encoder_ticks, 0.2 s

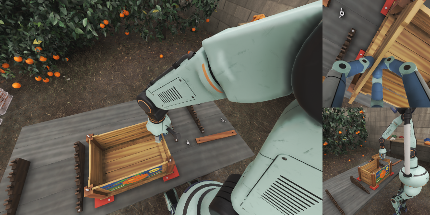R joints -24 1 133 -11 43 -58, 284 107 197, -1 -9 -100, 0 100 -9, 3, tips 0 -12 147, 7 5 145, -5 5 146. Torso joints 277. Base. Head -18 52. Camera 44 186 721, 59 -20 -79, -32 -95 0
1776,2055,3556,1920,2538,1392,3,0,-12,147,7,5,145,-5,5,146,277,0,0,2048,1838,2638

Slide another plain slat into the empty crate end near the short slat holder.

1777,2063,3559,1918,2526,1394,0,0,1,139,-6,-4,137,9,-5,136,277,0,0,2048,1839,2638
